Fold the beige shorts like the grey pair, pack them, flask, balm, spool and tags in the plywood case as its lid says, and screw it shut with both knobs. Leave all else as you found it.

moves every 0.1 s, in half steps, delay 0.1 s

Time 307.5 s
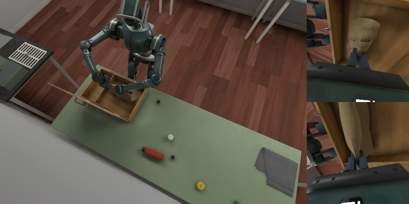C566 R396828438529593524455535418010e355764494 L429828420504593538455535418009e497779424

R484528467496500501500 L485528467496500501500
R484528467492500502500 L485528467492500502500e480498504
R484528467491500505500 L484528467491500505500
R485526467491500505500 L484526467489500505500
R485526467489500505500 L485528467489498505500
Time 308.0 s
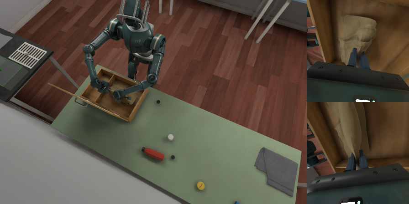C566 R392836429526594520454531417010e360769489 L425836411502594533454530416009e491780426

R486528469489500505500 L484528467489498505500
R484530469487500506500 L484530469487500506500
R484530467486500509500 L486530469486500509500
R484532467482500510500 L484532467484500509500
R486532469482500510500 L484532467482500510500
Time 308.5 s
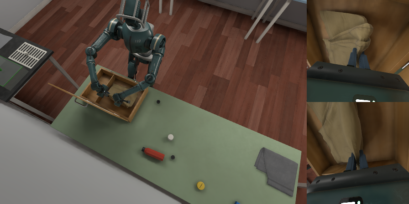C566 R388844420520598509453518414010e363772487 L421844402496597522453518413009e488782427

R487532471480500510500 L485532471480500510500
R487530473480500510500e497504503 L490530474478498511500
R489530478478500511500e491500505 L491528478478498511500
R492526482478500511500 L492526482479500513500
R494520487482500510500 L493522485482500510500
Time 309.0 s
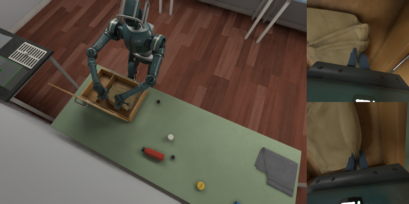C566 R384852413510599491452497412010e362774488 L417852394486599503453496412009e492786427

R496516493485500507500 L495516491487500506500
R497508497 L498506494493500504500
hold
hold
L500502500
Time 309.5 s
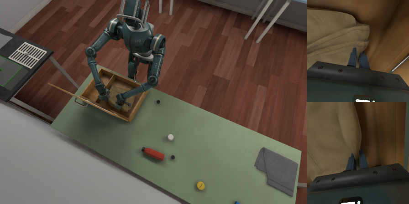C566 R383855412506598483453488413010e361774489 L417855393481598496453487413009e494787427

hold
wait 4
R499500496498500501508 L499500496
R498500494500500500510 L498500494499500498510
R498500492500502500506 L496498495501500497509
R500498494500502500505 L497498497502500499516
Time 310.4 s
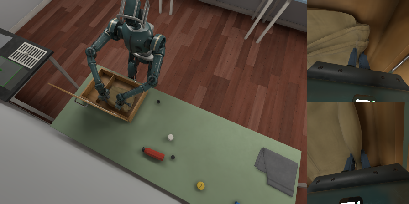C566 R383855411506598483453488413020e361774489 L417855392482598496453488413017e492787427

R501496496 L497496497498500501500
R499494496498500501512 L499496496498500501510
R499496496496500501500 L499494496498500501500
R497496497496500501507 L499494496497500503507e507490496
R497494499 L499494498
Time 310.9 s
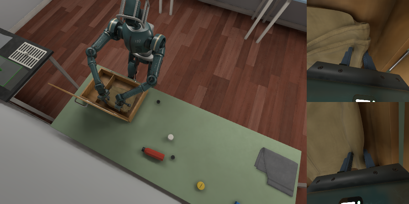C566 R383854410506598481452486413037e361773489 L416854392482598495453487413037e493786427

R499492498499500503500 L499494498498500501500
hold
L500498500
R500500500
hold
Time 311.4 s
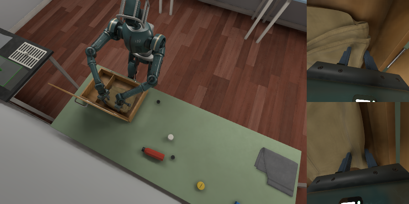C566 R383853410504598480452485414040e361773489 L416853391481598494453485413040e493785427

R500498500498500501500 L500498500498500501503
R500488500 L500488500
R501476502496500501506 L501476502497500503503
R502460506494498502500 L502460506493502504500
R502450512493498504505 L504448507491500505504
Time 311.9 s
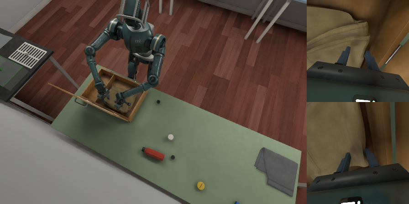C566 R383848410504597477453482414046e359769490 L416848392479597491453481414046e496783425

R502442518493500504500 L511442513493500504500
R502442527494500502504 L519440519494500502505
R501444535496500501500 L527444521496500501500
R501450544496500501505 L533448525498500501505
R500458546 L538458528498500501500
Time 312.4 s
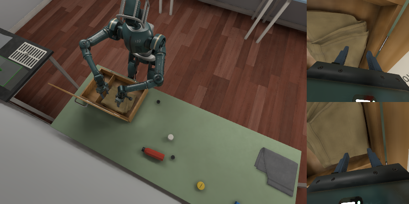C566 R383832418501596472454475415060e350758498 L422832397477596486453476415060e508777423

R499466551500500500505 L541466529498500501505e550480499
R494472554 L546472527e555480502
R489476558501500502505e472472544 L551476528502502499505e556484504
R487482560e474474546 L553480528
R488486556502500499500e474486546 L552484526500500500500
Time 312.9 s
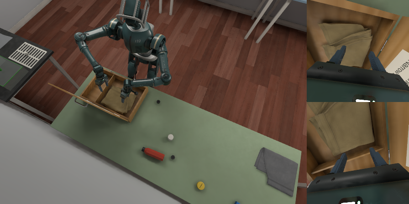C566 R381824434500596471454474415070e342750510 L435824405476596485453475415070e522772424

R489492545 L542492520
R493496531 L529498514
R497500518 L517500507
R500500506500500500503 L505500503502500499503
hold
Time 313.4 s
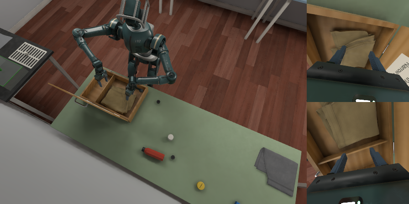C566 R380823441501596472454475415072e339749517 L442823408476596485453475415073e530772426

hold
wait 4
R497502499
hold
hold
hold
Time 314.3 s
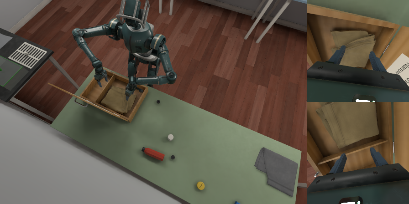C566 R380823441501596472454475415073e339750517 L442823408476596486453476415073e530772425

hold
B500502500
B500505500
B500508500
B500510500
B501512500
B501515500
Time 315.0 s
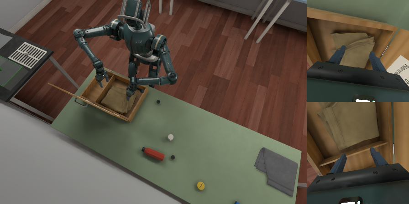C566 R383823439501596472454475415073e343750515 L445823407476596486453476415073e533772423

B500517501
B500519501
B501521500
B501523500
B501525500
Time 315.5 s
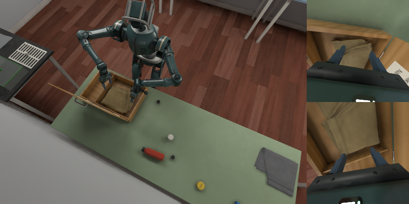C566 R392823434501596472454475415073e352750509 L454823402476596486453476415073e543772418

B501528501
B501530501
B500531500
B501532500
B501533501
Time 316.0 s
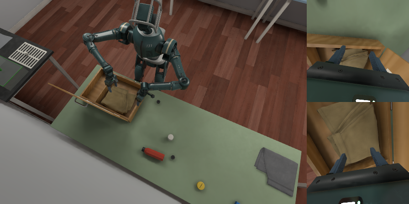C566 R406823426501596472454475415073e367750501 L469823394476596486454476415073e558772411

B501534501
B501536500
B501537500
B501538501
B501539501
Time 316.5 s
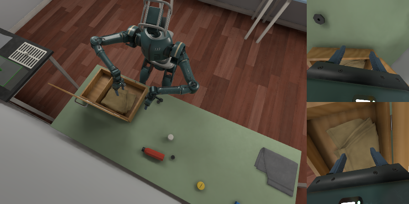C566 R424823417501596472454475415073e385750491 L486823385476596485454476415073e576772401

B501539501
B501539500
B501539500
B501540501
B501540501
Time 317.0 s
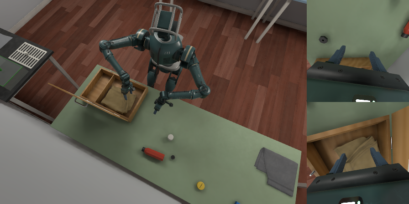C566 R443823407501596472454475415073e404750481 L506823375476596485454476415073e596772391

B501539501
B501538500
R500500500 B501538500
B501538501
B501537501
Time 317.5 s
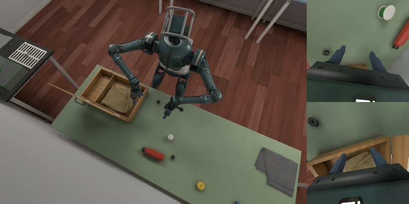C566 R463823396501596472455475414073e423750471 L525823365476596485454476415073e615772382

B501535501
B501534500
B501533500
B501531501
B501529501
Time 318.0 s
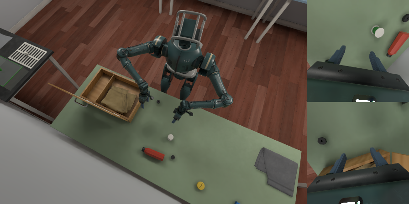C566 R482823386501596472455475414073e440750462 L544823355476596485455476414073e631772373

B501528500
B501527500
B501525501
B501522501
B500520500
